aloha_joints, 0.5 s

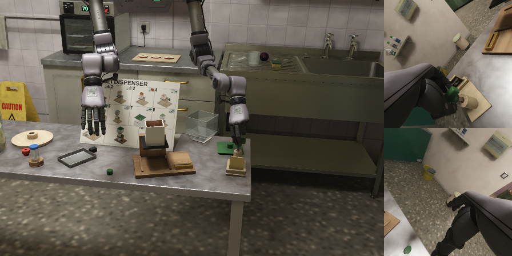R joints 17 -8 85 -8 -66 1, 583 -217 227, 0 0 -100, 100 0 0, 96, tips 15 -12 123, 26 105 124, 5 106 125, -16 106 122, -40 102 103. L joints 12 6 73 14 -45 -36, 560 315 120, 13 21 -97, -90 43 -3, 32, tips 15 -23 124, 23 -70 125, 5 -71 125, -11 -40 66, -27 -38 60. Torso joints 657. Base. Camera 1879 -192 756, -90 21 -39, 22 97 3
[0.215, 0.102, 1.279, 0.250, -0.793, -0.622, 0.33, 0.015, -0.023, 0.124, 0.023, -0.070, 0.125, 0.005, -0.071, 0.125, -0.011, -0.040, 0.066, -0.027, -0.038, 0.060, 0.302, -0.133, 1.488, -0.138, -1.145, 0.012, 1.00, 0.015, -0.012, 0.123, 0.026, 0.105, 0.124, 0.005, 0.106, 0.125, -0.016, 0.106, 0.122, -0.040, 0.102, 0.103, 0.657, 0.000, 0.000, 0.000]

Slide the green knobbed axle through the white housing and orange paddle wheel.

[0.215, 0.103, 1.278, 0.251, -0.790, -0.623, 0.22, 0.015, -0.028, 0.124, 0.022, -0.064, 0.125, 0.005, -0.064, 0.125, -0.011, -0.040, 0.066, -0.027, -0.038, 0.059, 0.302, -0.133, 1.488, -0.138, -1.146, 0.012, 1.00, 0.015, -0.012, 0.123, 0.026, 0.105, 0.124, 0.005, 0.106, 0.125, -0.016, 0.106, 0.122, -0.040, 0.102, 0.103, 0.657, 0.000, 0.000, 0.000]
